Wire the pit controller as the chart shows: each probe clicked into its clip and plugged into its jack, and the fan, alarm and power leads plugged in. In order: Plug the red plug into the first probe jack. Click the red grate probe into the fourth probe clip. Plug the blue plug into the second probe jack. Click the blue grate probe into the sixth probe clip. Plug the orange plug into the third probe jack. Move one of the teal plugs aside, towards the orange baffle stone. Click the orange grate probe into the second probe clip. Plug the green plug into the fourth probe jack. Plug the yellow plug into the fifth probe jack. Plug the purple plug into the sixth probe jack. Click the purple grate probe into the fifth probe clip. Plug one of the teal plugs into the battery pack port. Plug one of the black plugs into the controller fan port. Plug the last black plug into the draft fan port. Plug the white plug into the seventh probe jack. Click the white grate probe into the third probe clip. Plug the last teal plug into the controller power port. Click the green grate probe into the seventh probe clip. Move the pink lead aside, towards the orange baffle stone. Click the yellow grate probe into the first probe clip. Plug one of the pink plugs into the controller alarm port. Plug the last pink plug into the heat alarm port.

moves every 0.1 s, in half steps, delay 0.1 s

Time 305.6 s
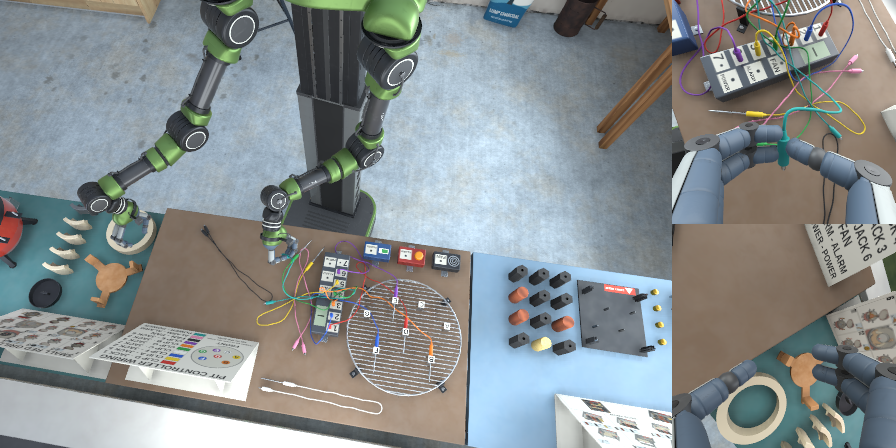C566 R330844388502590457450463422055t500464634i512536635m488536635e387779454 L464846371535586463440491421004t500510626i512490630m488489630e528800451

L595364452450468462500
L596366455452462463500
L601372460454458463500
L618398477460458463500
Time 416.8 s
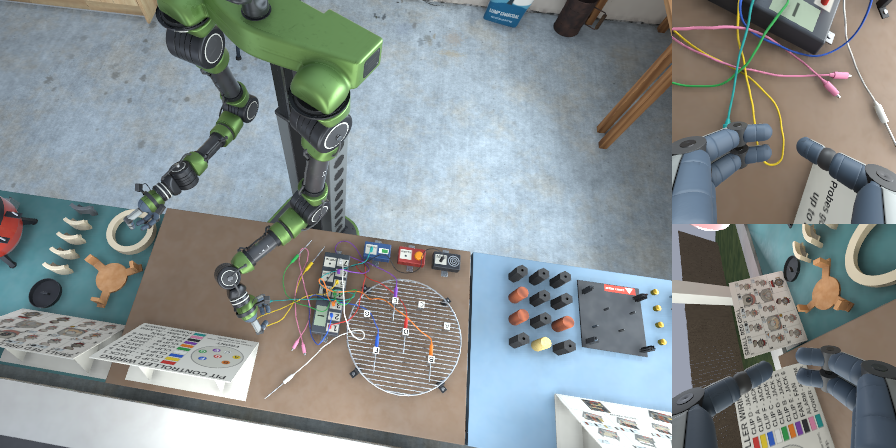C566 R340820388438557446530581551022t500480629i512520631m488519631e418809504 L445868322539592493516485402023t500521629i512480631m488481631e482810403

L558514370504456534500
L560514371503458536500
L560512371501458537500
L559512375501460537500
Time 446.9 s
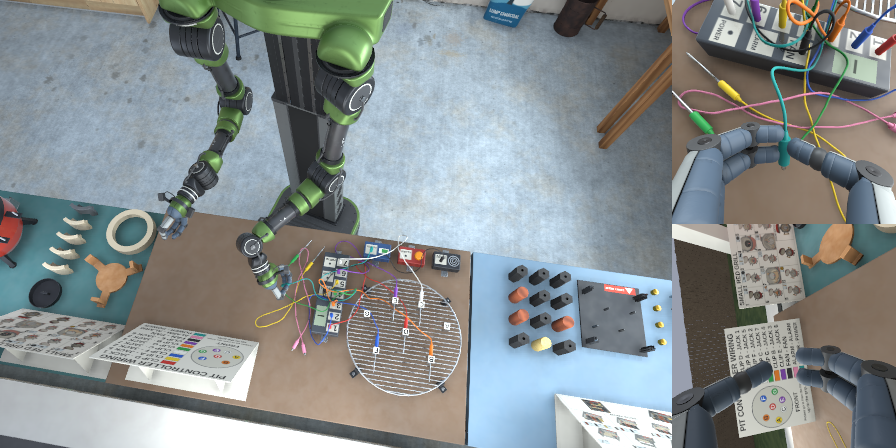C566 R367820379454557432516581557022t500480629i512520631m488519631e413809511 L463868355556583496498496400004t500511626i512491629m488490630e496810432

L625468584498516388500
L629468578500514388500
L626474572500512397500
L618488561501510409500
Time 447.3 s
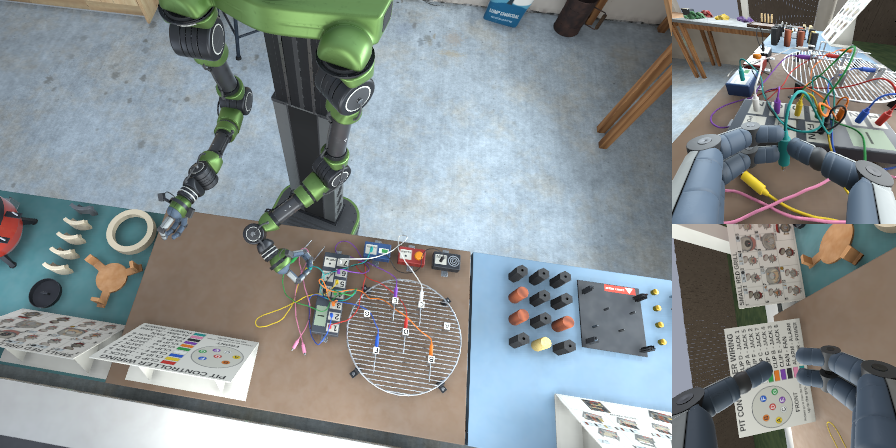C566 R367820379454557432516581557022t500480629i512520631m488519631e413809511 L484862368593536488487501401004t500511626i512491629m488490630e500811438

L594506545503508431500
L559526528505504458500
L528532513
L509524506
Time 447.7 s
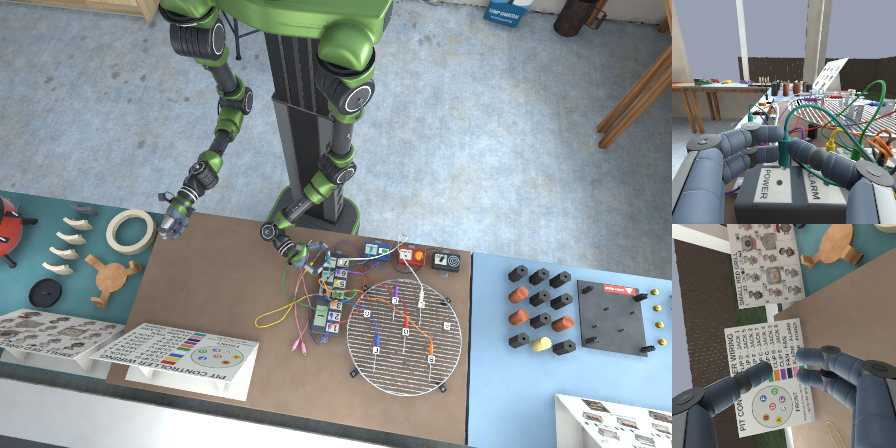C566 R367820379454557432516581557022t500480629i512520631m488519631e413809511 L499863375599501484484508402004t500511626i512491629m488490630e505812441

hold
hold
L501500502
hold
hold
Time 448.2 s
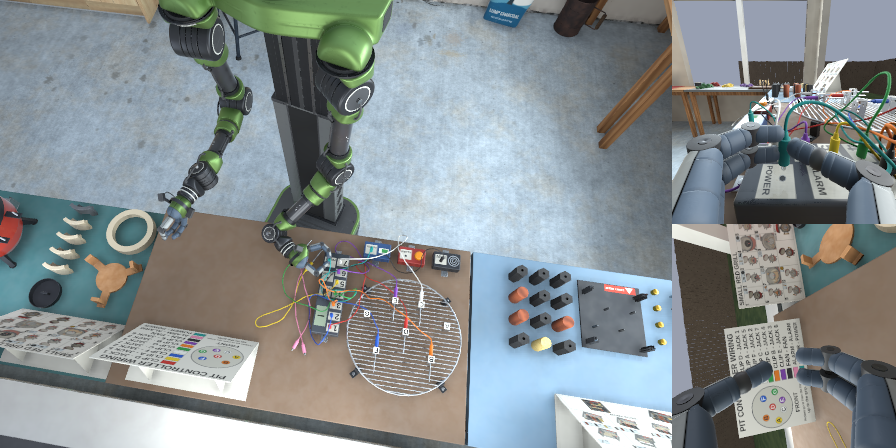C566 R367820378454557432516581557022t500480629i512520631m488519631e413809511 L499865375599499485485509402004t500511626i512491629m488490630e503812440

L501502502500500502500
L501508504497500503500
L501512504
L501514504497500503500
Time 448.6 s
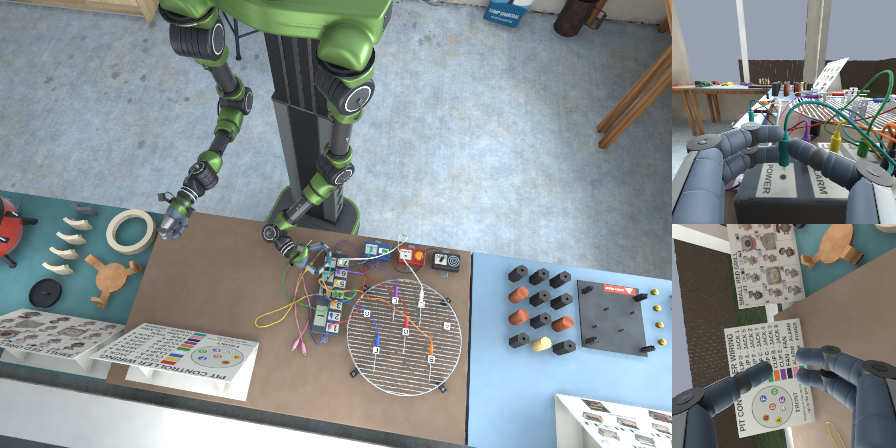C566 R367820378454557432516581557022t500480629i512520631m488519631e413809511 L499866376599500485485508402004t500511626i512491629m488490630e503812440

L501512502
L503510503
L504508501
L504506501
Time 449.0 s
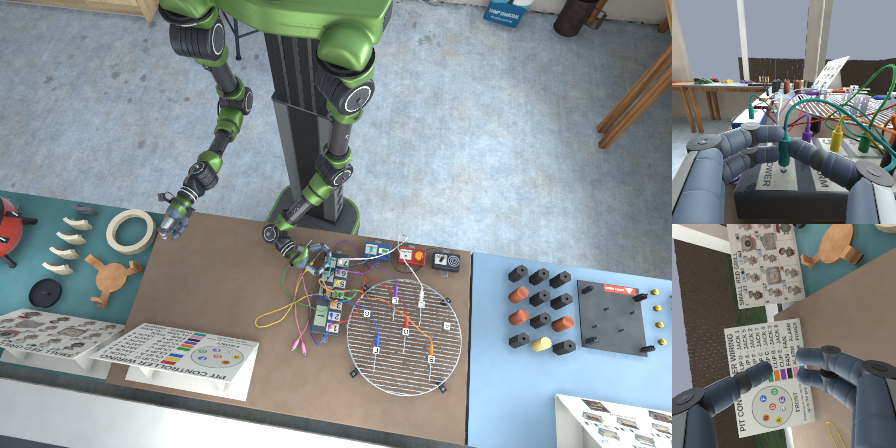C566 R367820378454557432516581557022t500480629i512520631m488519631e413809511 L499868376599501485485507401004t500511626i512491629m488490630e502812440

L504504501
L501504502
L501504502
L500506502t500491495i500509495m500510494
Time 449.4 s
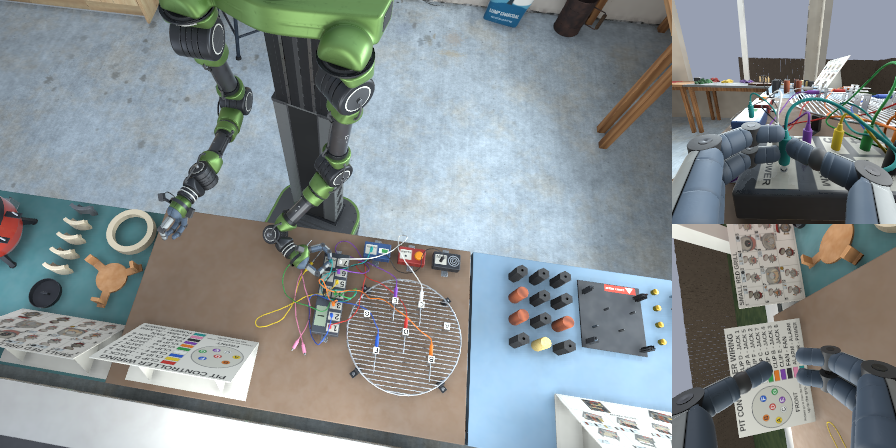C566 R367820378454557432516581557022t500480629i512520631m488519631e413809511 L499869376599501485485507401002t500510626i512492629m488490630e502812439

hold
hold
hold
hold
L501504502
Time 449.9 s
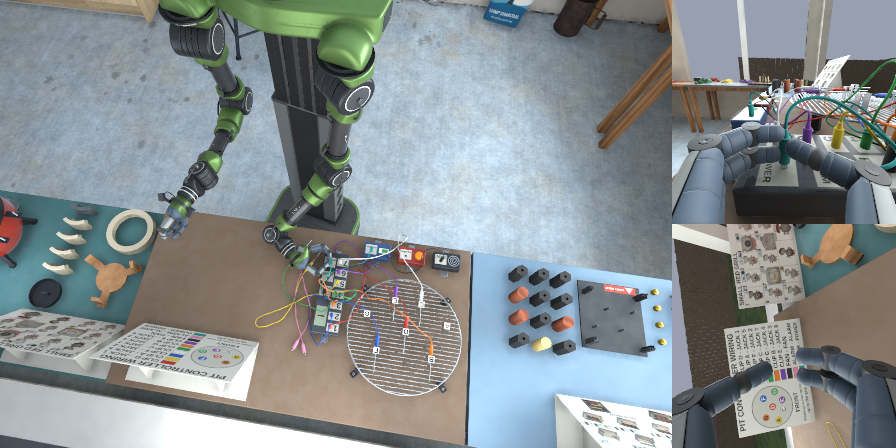C566 R367820379454557432516581557022t500480629i512520631m488519631e413809511 L499869376599501485485507401002t500510626i512492630m488491630e501811439

L501506502
L501508502
L501510502
L501512502
L503514503502500500500
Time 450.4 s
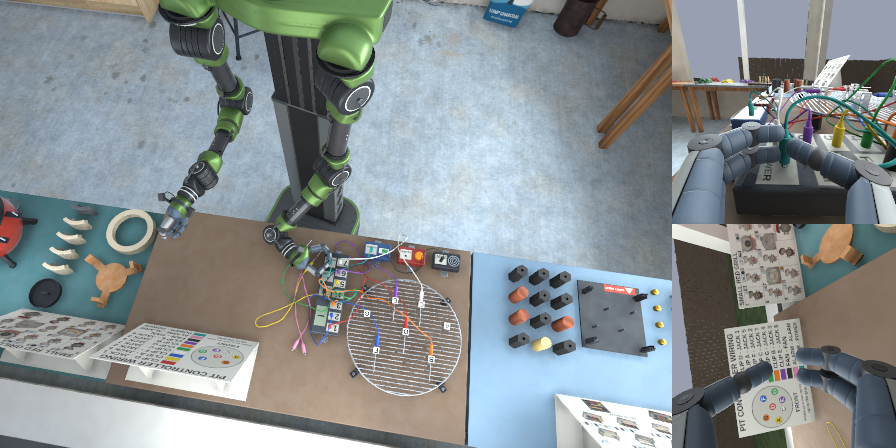C566 R367820379454557432516581557022t500480629i512520631m488519631e413809511 L499870376599501485485507401002t500510626i512492630m488491630e501811439

L503514503
L503516503
L503514503
L505514503
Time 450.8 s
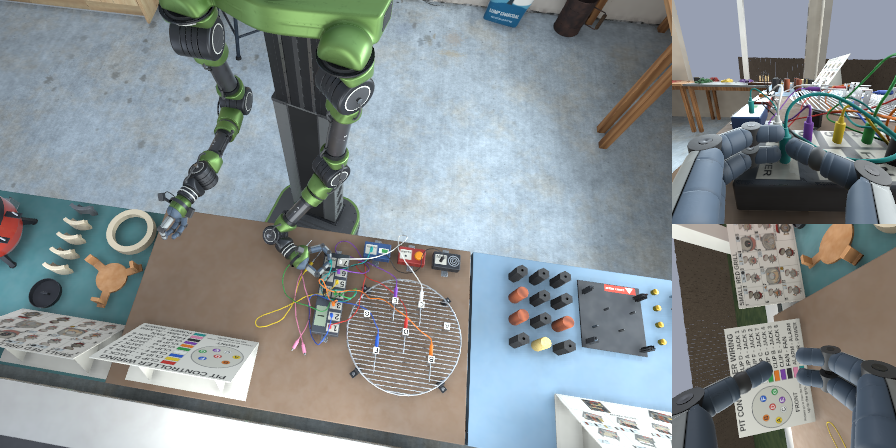C566 R367820379454557432516581557022t500480629i512520631m488519631e413809511 L499871376599501485484508402002t500510626i512492630m488491630e499811438

hold
hold
hold
hold
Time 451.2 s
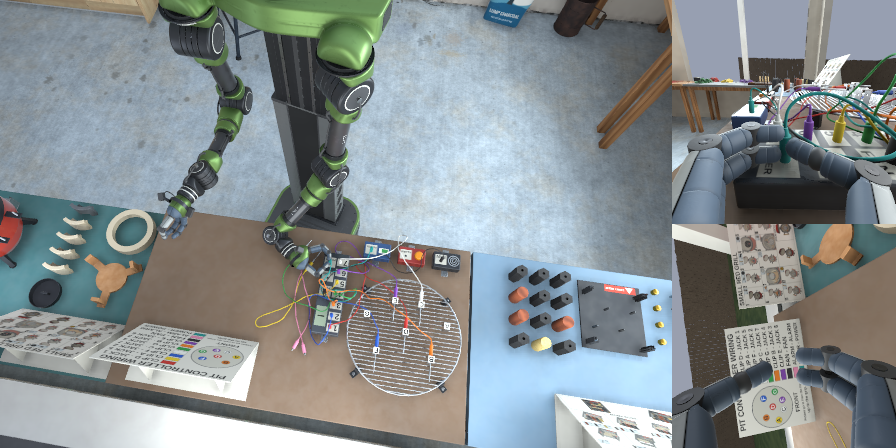C566 R367820379454557432516581556022t500480629i512520631m488519631e413809511 L499871376599501485484507401002t500510626i512492630m488491630e499811437

L504506501t500496498i500505498m500505498
L501500502t500501500i500501500m500501500
L501498502t500502500i500499500m500498500
Lt500503500i500497500m500497500
Lt500504500i500495500m500496500
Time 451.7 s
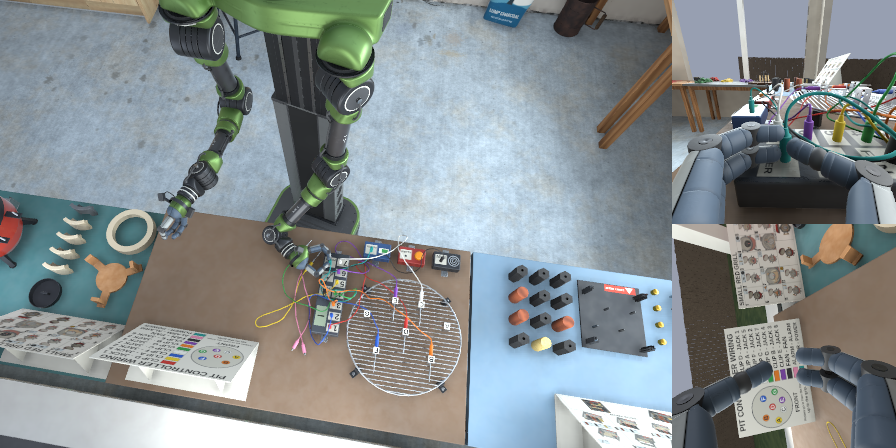C566 R367820379454557432516581557022t500480629i512520631m488519631e413809511 L499871376599502484484508402004t500511626i512492630m488490631e500811438

Lt500508501i500489500m500492500
Lt500509502i500491500
Lt500505502
Lt500501502m500497500
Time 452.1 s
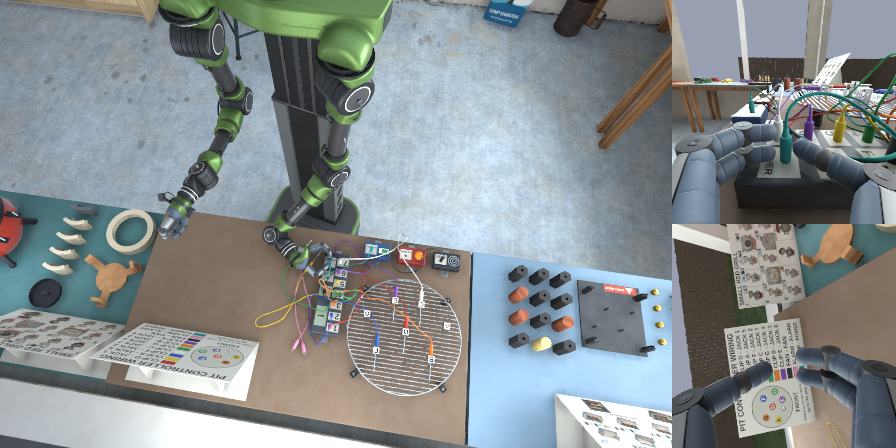C566 R367820378454557432516581557022t500480629i512520631m488519631e413809511 L499871376599501485485508402018t500518627i512483630m488484631e500811438

L487498503t500500501
L461492507t500500501
L442468510498500501500
L437428513497498505500
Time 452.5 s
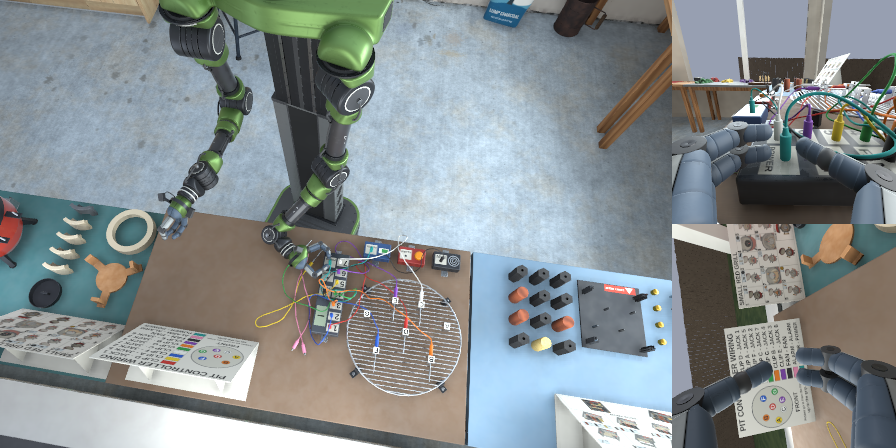C566 R367820378454557432516581557022t500480629i512520631m488519631e413809511 L497871376599501485484508402022t500520629i512481630m488481631e498811437

L444416510487490526500
L455436507472480559500
L462470503457468588500
L463494499446460604500
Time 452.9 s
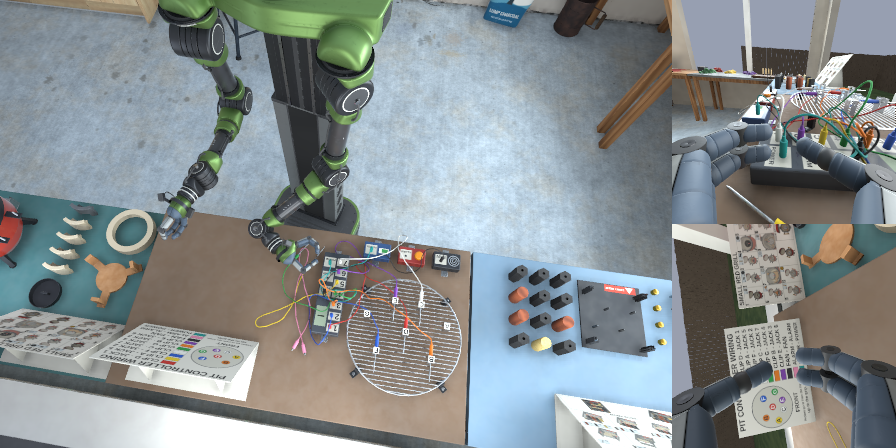C566 R367820379454557432516581557022t500480629i512520631m488519631e413809511 L487861378598513488488500401023t500521629i512481630m488481631e500811439

L461508498443452609500
L461512500443446609500
L458514502444440607500
L459514506445434603500
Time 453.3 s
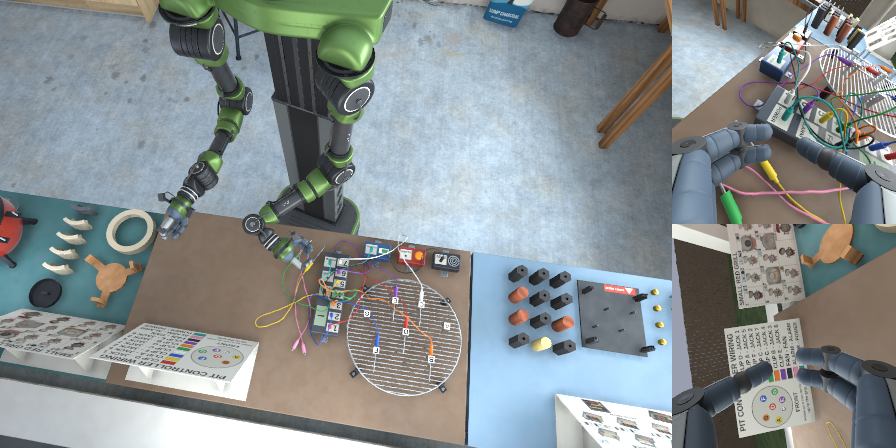C566 R367820378454557432516581557022t500480629i512520631m488519631e413809511 L481862378581559497516474405023t500521629i512481630m488481631e505812441

L459514506447428600500
L461516507450420597500
L465516508454412591500
L467514506459406587500
